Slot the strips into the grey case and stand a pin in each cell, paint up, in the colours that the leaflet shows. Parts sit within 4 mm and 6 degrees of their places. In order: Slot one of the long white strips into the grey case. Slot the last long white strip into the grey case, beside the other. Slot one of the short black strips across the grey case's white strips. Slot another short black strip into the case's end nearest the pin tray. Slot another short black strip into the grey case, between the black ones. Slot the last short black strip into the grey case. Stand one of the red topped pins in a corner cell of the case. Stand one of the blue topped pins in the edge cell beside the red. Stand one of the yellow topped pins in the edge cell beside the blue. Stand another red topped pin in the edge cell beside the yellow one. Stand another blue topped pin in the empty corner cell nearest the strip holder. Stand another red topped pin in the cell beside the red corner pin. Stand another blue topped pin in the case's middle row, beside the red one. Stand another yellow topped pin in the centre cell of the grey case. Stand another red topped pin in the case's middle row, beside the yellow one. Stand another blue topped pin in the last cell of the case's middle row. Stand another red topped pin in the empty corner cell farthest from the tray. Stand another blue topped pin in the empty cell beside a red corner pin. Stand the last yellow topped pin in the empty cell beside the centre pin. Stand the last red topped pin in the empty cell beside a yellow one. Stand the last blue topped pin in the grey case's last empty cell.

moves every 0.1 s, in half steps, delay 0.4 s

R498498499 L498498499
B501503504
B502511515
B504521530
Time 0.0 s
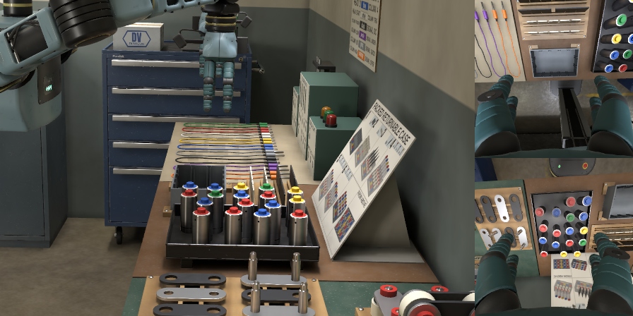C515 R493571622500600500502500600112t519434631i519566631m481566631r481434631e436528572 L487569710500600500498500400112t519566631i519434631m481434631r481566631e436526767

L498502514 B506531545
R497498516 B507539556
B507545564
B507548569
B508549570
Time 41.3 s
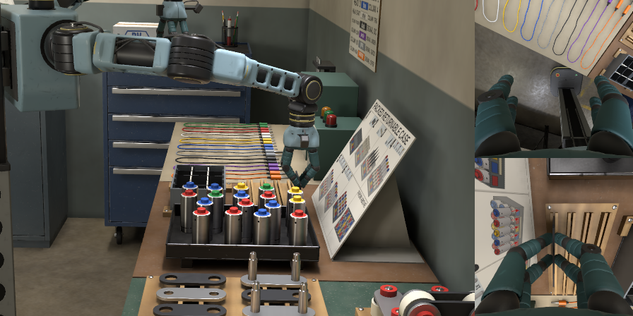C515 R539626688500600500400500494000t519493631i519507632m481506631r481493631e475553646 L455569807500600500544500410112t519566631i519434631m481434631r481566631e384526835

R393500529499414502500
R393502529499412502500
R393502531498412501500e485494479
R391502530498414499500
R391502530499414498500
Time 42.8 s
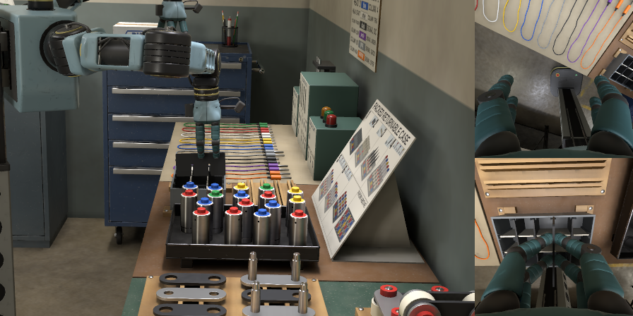C515 R485620704505600500502500400000t519493631i519507632m481506631r481493631e466551630 L455569808500600500544500410112t519566631i519434631m481434631r481566631e384526835

R492516500
R492512500
R496516499501500504500
R500528500500500508500
R502554499499500510500
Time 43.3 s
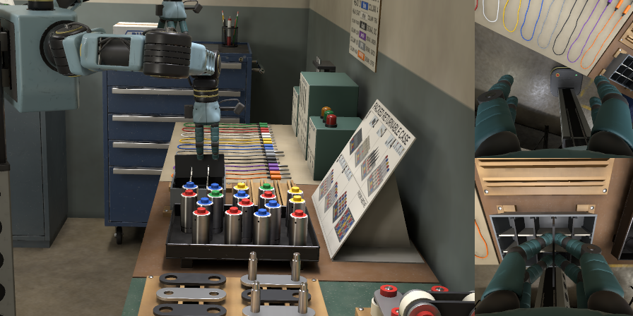C515 R485622704505600500503500400000t519493631i519507632m481506631r481493631e466552630 L455569807500600500544500410112t519566631i519434631m481434631r481566631e384526835

R502576501
R500572500501498504500e513514519
R498550499
R496526499m500481490r500518490
hold
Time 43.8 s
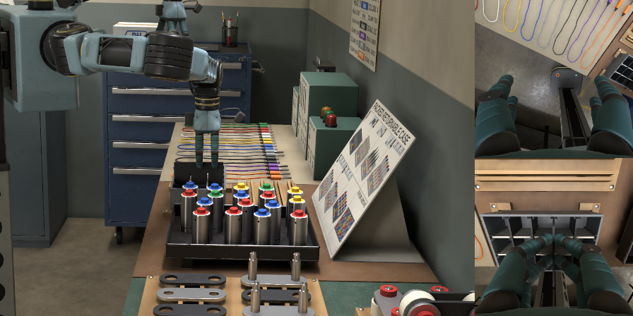C515 R485629704500600500503500400000t519493631i519507632m481506631r481493631e468554632 L455569807500600500544500410112t519566631i519434631m481434631r481566631e384526835

hold
hold
hold
R498502499t500507497i500489495m500490495r500510495
R498504499501500498500t500499500i500499500m500499500r500499500
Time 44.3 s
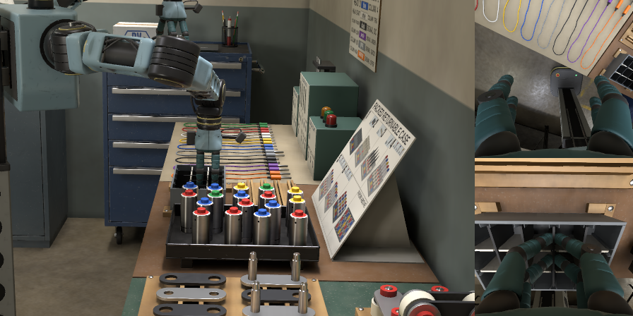C515 R485638704499600500504500400000t519493631i519507632m481506631r481493631e469555634 L454569807500600500544500410112t519566631i519434631m481434631r481566631e384526835

Rt500498500i500502500m500502500r500498500
Rt500496500i500504500m500504500r500496500
R498502499t500490500i500511499m500511500r500490500
R498492499t500484500i500517499m500517500r500484500
R496468499t500488500i500513499m500513500r500488500
R497442495498504499500
R496418478498516499500i500502500r500498500
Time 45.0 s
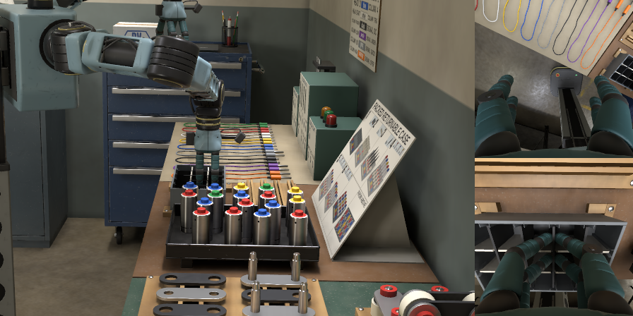C515 R485638704500600500504500400004t519490631i519510632m481509631r481489631e469555634 L455569808500600500544500410112t519566631i519434631m481434631r481566631e384526835

R494410457500530500500
R491428424500552500500
R486454398499570502500
R485476381499582502500
R485484375498586501500
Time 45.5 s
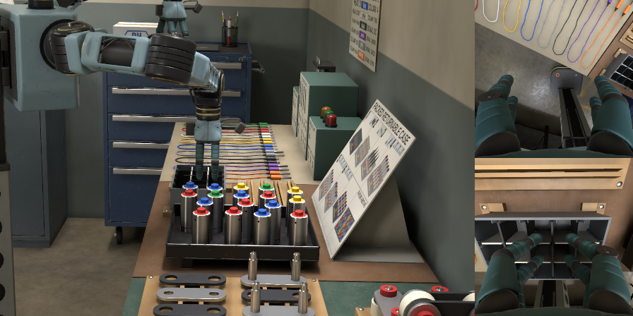C515 R485628701500600500498500400032t519476631i519524631m481524631r481476631e464553628 L455569808500600500544500410112t519566631i519434631m481434631r481566631e384526835

R485488375498586501500e385536437
R484488377498586501500e384540449
R484490377498586501500
R484490377498586501500
R485490375498586501500
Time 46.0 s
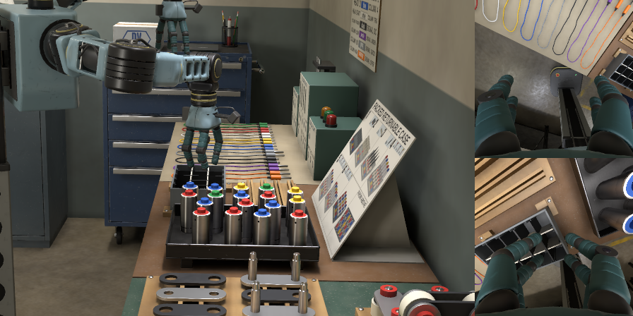C515 R482619678501600501446501416032t519476631i519524631m481524631r481476631e441558610 L455569807500600500544500410112t519566631i519434631m481434631r481566631e384526835

R484494378498584501500e403526490
R485500394498574501500e424518496
R489508417498558501500e448516501
R492508450498536501500
R497504476
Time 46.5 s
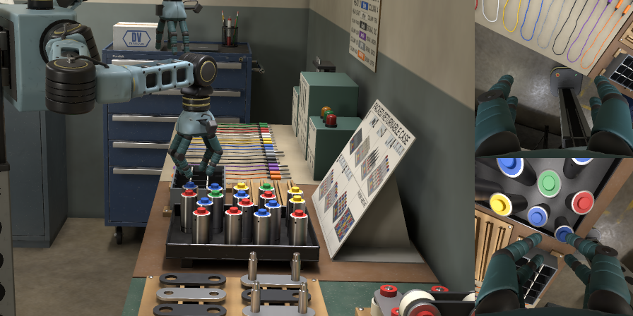C515 R479617651500600501406501466032t519476631i519524631m481524631r481476631e416565604 L455569807500600500544500410112t519566631i519434631m481434631r481566631e384526835

hold
hold
hold
R496524501t500505500i500495500m500494500r500505500
R496548501
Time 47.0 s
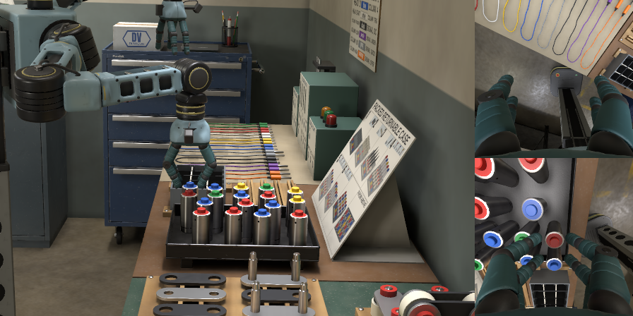C515 R478618638500600500400500498032t519476631i519524631m481524631r481476631e409568604 L455569807500600500544500410112t519566631i519434631m481434631r481566631e384526835

R496554501t500505500i500495500m500494500r500505500
R496540499t500505500i500495500m500494500r500505500
R496520499t500505500i500495500m500494500r500505500
Rt500505500i500495500m500499500r500505500
Rt500506500i500495500r500501500
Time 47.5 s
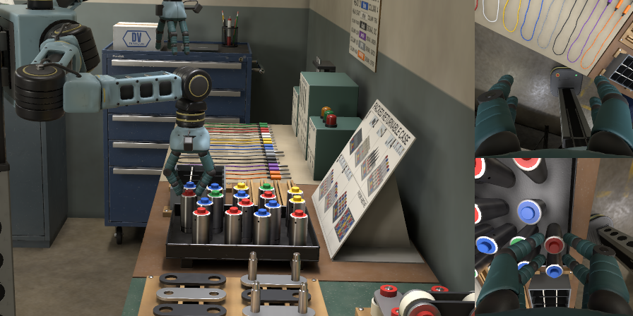C515 R478624638499600500400499498023t519480631i519520631m481519631r481480631e409567604 L455569807500600500544500410112t519566631i519434631m481434631r481566631e384526835

Rt500503499i500497499m500495498r500504499
Rt499506497i500490496m500487495r500511496
Rt499510495i500484492m500480492r500518492
Rt499508496i500487494m500484494r500515494
R498494501i500488495
R498472501e499508502
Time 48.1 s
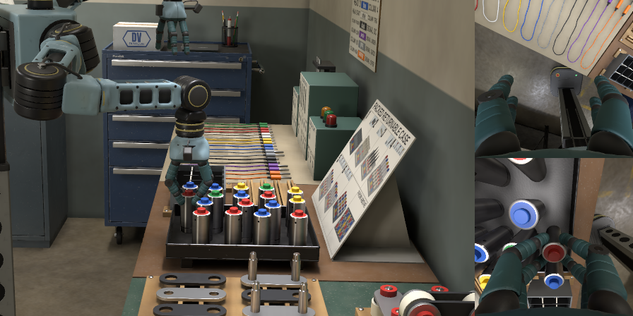C515 R477627637500600500400500498011t519487631i519514631m481515631r481484631e409567604 L455569807500600500544500410112t519566631i519434631m481434631r481566631e384526835

R498444499i500488495m500484494r500515494
R498400501t500509497i500486494m500482493r500517493
R498372506t500510496i500484493m500480491r500519491e514478494
R501362525t500511496i500483493m500479491r500520491e535458494
R503380553e556442495
R510426593t499510496
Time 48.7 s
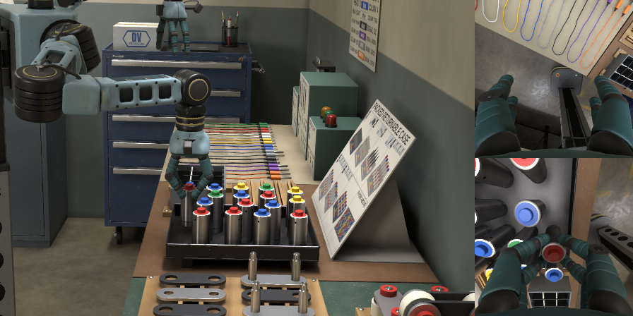C515 R478619637500600500400500498010t519487630i519513630m481515631r481485631e408567604 L455569807500600500544500410112t519566631i519434631m481434631r481566631e384526835

R515474627
R517504647
R516516653
R515520655
R513522654
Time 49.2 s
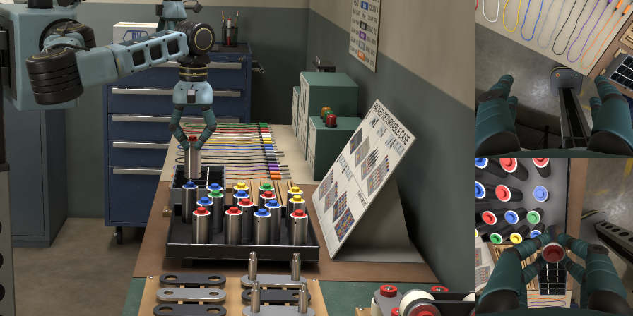C515 R480599651500600499400500498008t520488630i519512630m481514631r481485631e421558604 L455569807500600500544500410112t519566631i519434631m481434631r481566631e384525835

R513522654
R515522655
R515524655
R515524655
R514526652e587502630 Le503500497
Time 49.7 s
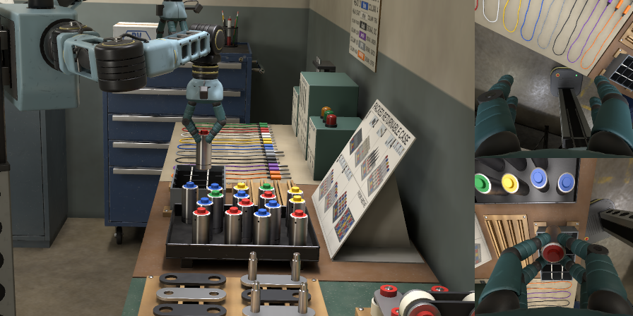C515 R484604684499600499400499498008t520488630i519512631m481514631r481485631e451554616 L455569807500600500544500410112t519566631i519434631m481434631r481566631e384525835

R513528648e572502632
R511528624
R507526596
R502516557
hold
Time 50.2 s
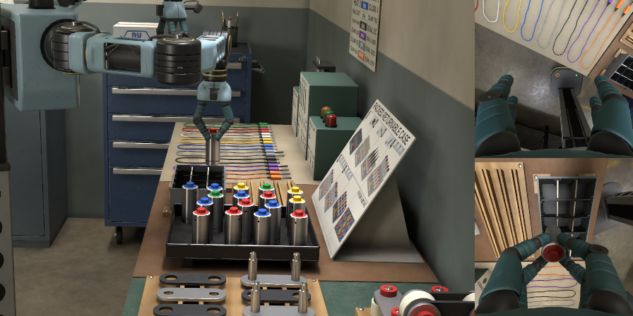C515 R489611717499600499400499498008t520488630i519512631m481514631r481485631e474555643 L455569807500600500544500410112t519566631i519434631m481434631r481566631e384525835

hold
hold
hold
R499504502
R499514504
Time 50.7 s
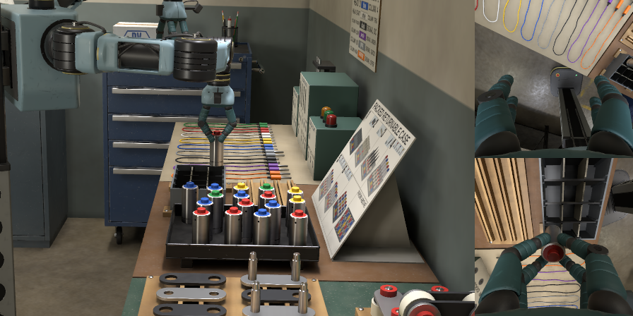C515 R490615730500600499400500498008t520488630i519512631m481514631r481485631e478556654 L455569808500600500544500410112t519566631i519434631m481434631r481566631e384525835

R498526501
R498536499
R497554497
R497568497
R497562497
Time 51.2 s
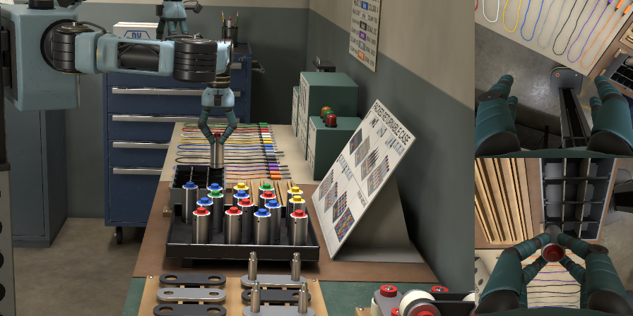C515 R490618730500600500400500498008t520488630i519512631m481514631r481485631e478557655 L455569808500600500544500410112t519566631i519434631m481434631r481566631e384525835

R498542499
R498520499
hold
Rt499509496i501484492m501480490r501521490
hold
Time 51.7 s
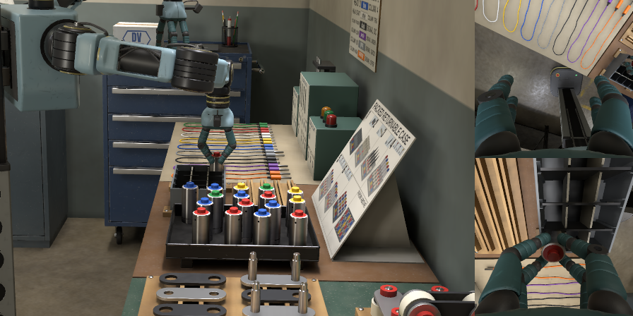C515 R490631730500600500400500498008t520488630i519512631m481514631r481485631e478563656 L455569808500600500544500410112t519566631i519434631m481434631r481566631e384525835

hold
R498500499t499504499i500492497m500490496r500511496
Rt500501500i500501500m500501500r500501500
Rt500498500i500502500m500502500r500498500
R498496499t500496500i500504500m500504500r500496500
R498474499t499490500i500509500m500509500r500491500
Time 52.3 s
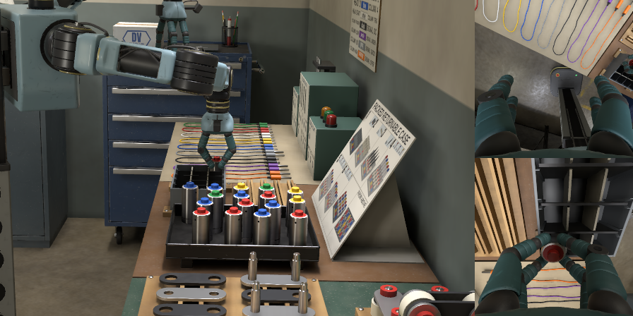C515 R490633730500600500400500498008t520488630i519512630m481514631r481485631e478563656 L455569808500600500544500410112t519566631i519434631m481434631r481566631e384525835

R498444499t499489500i500511500m500509499r500491499
R496406493t499491500i500507500m500505500r500495500
R494384479500502500500t499497500i500503500r500499500e497450474
R488404434500504500500r500501500
R481442388499508502500t500501500
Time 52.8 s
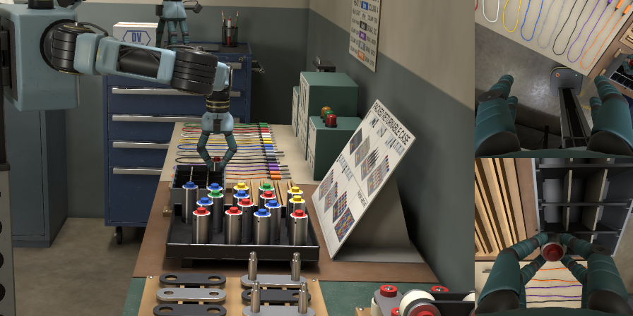C515 R490630730500600500400500498023t519480631i519519631m481521631r481478631e478562655 L455569808500600500544500410112t519566631i519434631m481434631r481566631e384525835

R476476353499510502500
R474492340499510502500
R473498338498510501500
R472502340498510501500
R472504342498510501500
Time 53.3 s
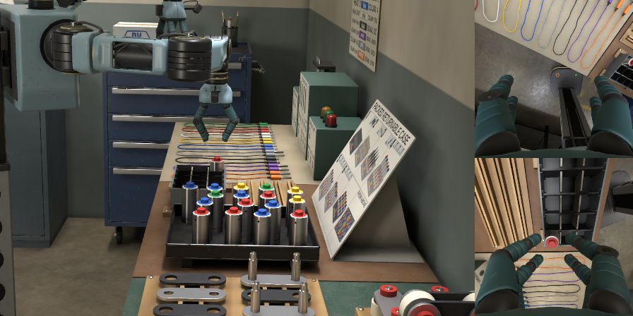C515 R488612717501600501400501501033t518475631i519524631m481524631r481475631e471555638 L454569808500600500544500410112t519566631i519434631m481434631r481566631e384525835

R472506342498510501500
R472510340498510501500e349502424
R473516344498510501500e354504444
R476526370498508501500e379502464
R481532403498506501500e416500481
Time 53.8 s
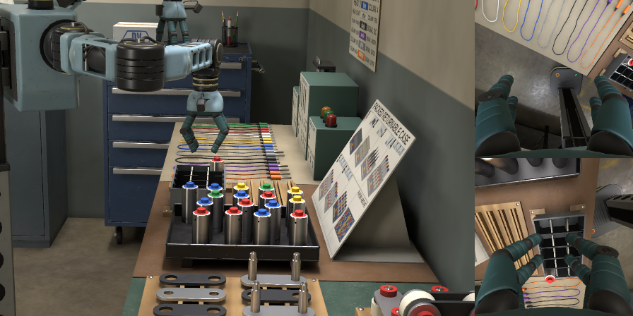C515 R482612682501600501400501509033t519475631i519524631m481524631r481475631e444556611 L455569807500600500544500410112t519566631i519434631m481434631r481566631e384525835

R487524444e455498491
R493512475e482498497
Re498500499
hold
hold
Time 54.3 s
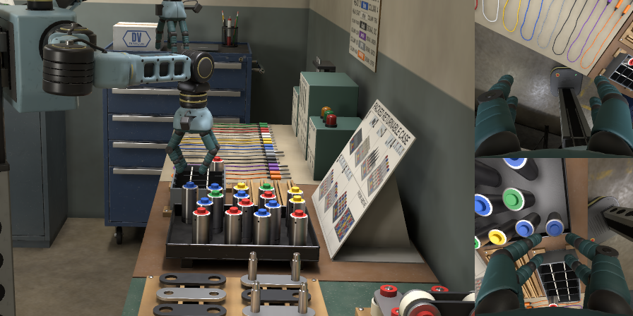C515 R478617654500600501401500515033t519475631i519524631m481524631r481475631e419556604 L454569807500600500544500410112t519566631i519434631m481434631r481566631e384526834

R498526499t500504501i500495500m500494500r500505500
R498550499
R496554499t500505500m500494500r500505500
R496538499t500506500i500496500m500494500r500505500
R496520501t500506500i500496500m500494500r500505500
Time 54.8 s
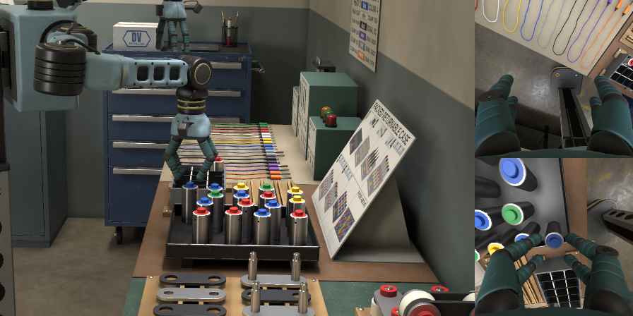C515 R477619652500600500401500515031t519476631i519523631m481523631r481476631e419556604 L455569807500600500544500410112t519566631i519434631m481434631r481566631e384526834

Rt500505500i500496500m500499500r500505500
R498502499i500496500r500499500
Rt500500499i500496500r500499500
Rt500504499i500496499m500493498r500505499
Rt500509497i500490496m500485495r500514495
